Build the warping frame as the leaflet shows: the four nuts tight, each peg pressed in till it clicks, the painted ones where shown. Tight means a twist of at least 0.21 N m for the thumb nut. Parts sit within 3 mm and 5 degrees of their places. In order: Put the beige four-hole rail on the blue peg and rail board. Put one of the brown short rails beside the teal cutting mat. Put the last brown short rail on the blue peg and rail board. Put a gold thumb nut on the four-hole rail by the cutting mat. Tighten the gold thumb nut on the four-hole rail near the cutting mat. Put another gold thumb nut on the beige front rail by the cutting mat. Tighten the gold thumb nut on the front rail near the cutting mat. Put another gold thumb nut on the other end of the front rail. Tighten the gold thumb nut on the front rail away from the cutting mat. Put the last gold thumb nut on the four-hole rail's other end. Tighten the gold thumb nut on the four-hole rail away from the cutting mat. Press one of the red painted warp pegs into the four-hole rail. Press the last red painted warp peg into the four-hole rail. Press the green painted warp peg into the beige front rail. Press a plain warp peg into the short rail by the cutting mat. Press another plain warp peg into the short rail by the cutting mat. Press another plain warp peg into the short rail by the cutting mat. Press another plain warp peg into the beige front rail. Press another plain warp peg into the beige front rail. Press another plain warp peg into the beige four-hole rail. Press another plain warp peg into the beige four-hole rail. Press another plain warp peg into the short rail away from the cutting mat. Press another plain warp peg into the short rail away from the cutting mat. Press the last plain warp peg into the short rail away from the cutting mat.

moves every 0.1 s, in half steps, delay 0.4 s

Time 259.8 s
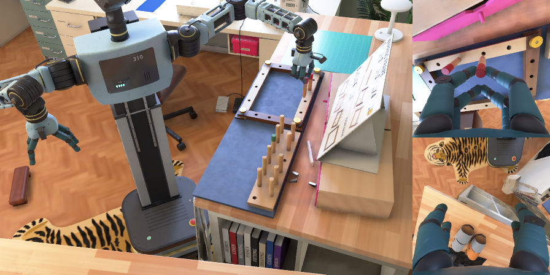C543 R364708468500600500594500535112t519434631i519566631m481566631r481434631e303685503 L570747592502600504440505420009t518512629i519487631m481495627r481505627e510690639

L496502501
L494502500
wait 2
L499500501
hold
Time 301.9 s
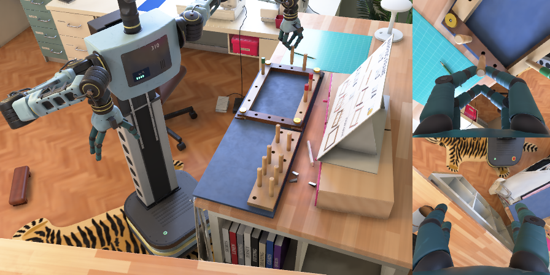C543 R410708472500600500578500562112t519434631i519566631m481566631r481434631e341685487 L568747655504600502408505462008t518512630i519487631m481495627r481504627e494690681

L499514499
L497514500
L499514501499500499500
L497514500
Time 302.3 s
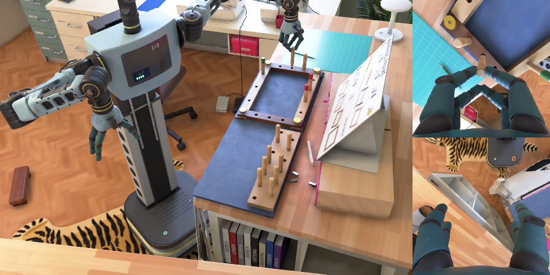C543 R410708472500600500578500562112t519434631i519566631m481566631r481434631e341685487 L568749654505600502408505462008t518512630i519487631m481495627r481504627e494690681

L497514500
L497514500
Li500542466
L499508501
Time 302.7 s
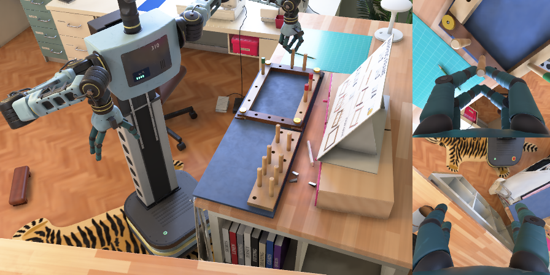C543 R410708472500600500578500562112t519434631i519566631m481566631r481434631e341685487 L568751654505600502408505462008t518512630i519487631m481495627r481504627e495690681

hold
hold
L500516500501500501500
L500524500
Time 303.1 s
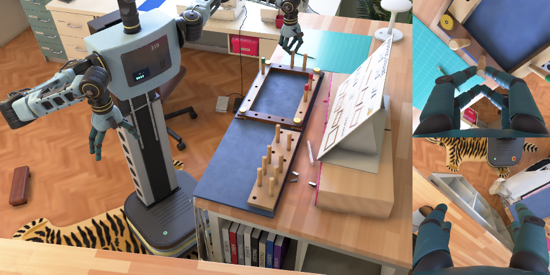C543 R409708472500600500578500562112t519434631i519566631m481566631r481434631e341685487 L568752654505600501408505462008t518512630i519488630m481495627r481504627e495690681

L500530500i500543465m500532474
L500530503
L500528503
Lt500472484i500543464m500533473r500467473
Lt500471482i500543466
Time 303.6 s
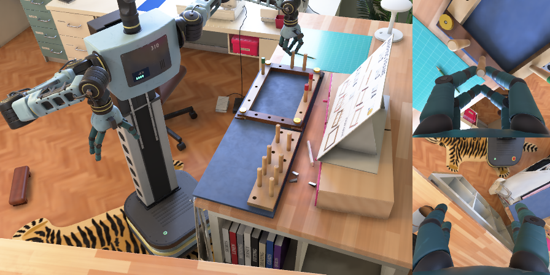C543 R409708472500600500578500562112t519434631i519566631m481566631r481434631e341685487 L568754653505600501408505462008t518512629i519488630m481495627r481504627e495690680

hold
hold
L503512503t500485493i500525487m500519489r500481489
L501504504t500501500i500501500m500501500r500501500
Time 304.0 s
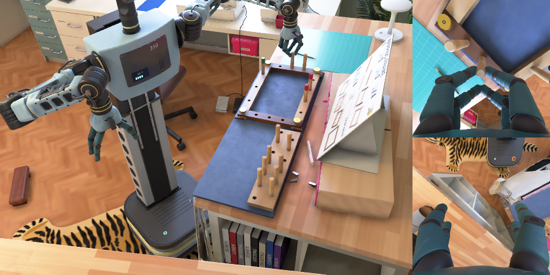C543 R409708472500600500578500562112t519434631i519566631m481566631r481434631e341685487 L568755653506600501408506462008t518512629i519488630m481495627r481504627e496690680

L503500503503500503500t500503500i500498500m500498500r500502500
L500494503t500504500i500496500m500496500r500504500
L499474501t500506501i500494500m500492501r500508501e499502501
L494458497t500507501m500490502r500510502
L483456469t500505501m500491502r500510502
L469464436499500501500t500502501m500493502r500508502
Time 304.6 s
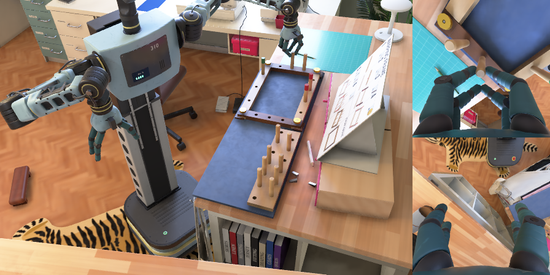C543 R409708472500600500578500562112t519434631i519566631m481566631r481434631e341685487 L568755653505600502408505462012t518514629i519485631m481493628r481507628e496690680

L456480405i500499500
L447492386i500501500r500502501
L441498375i500499500m500498501r500502501e523504487
L438500373500500503500r500501500e532508482
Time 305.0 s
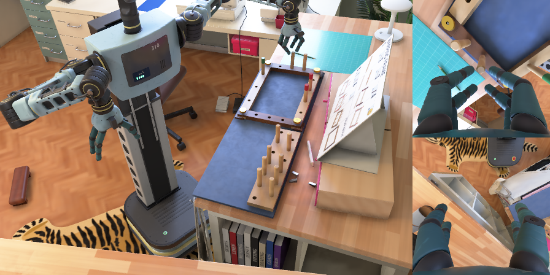C543 R410708472500600500578500562112t519434631i519566631m481566631r481434631e341685487 L568750652504600502408505462025t518521630i519480631m481484629r481515630e495690681

L439500371e542512475
L442502368497500503500e553514466
L447502367e560520459
L450502365t500499500i500501500
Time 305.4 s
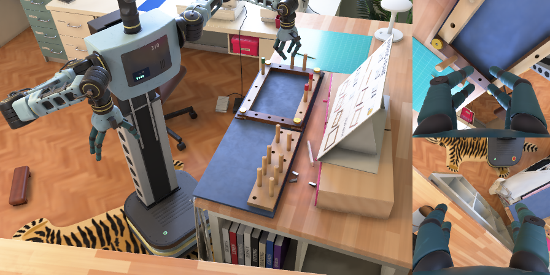C543 R410708472500600500578500562112t519434631i519566631m481566631r481434631e341685487 L562747638504600502408504462025t518521631i519480631m481481631r481520631e497690680

L454502363
L457502364497500503500
L461502362
L467502363
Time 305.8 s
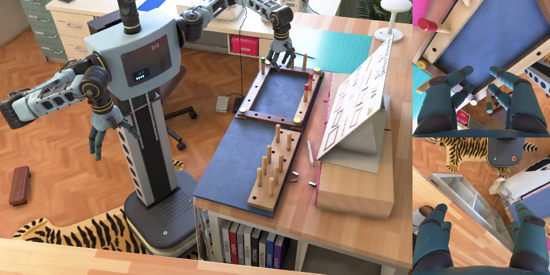C543 R410708472500600500578500562112t519434631i519566631m481566631r481434631e341685487 L552747614503600502408503462026t518521631i519479631m481479631r481521631e504692675

L471502361
L474502361
L475502360
L478502360497500500500
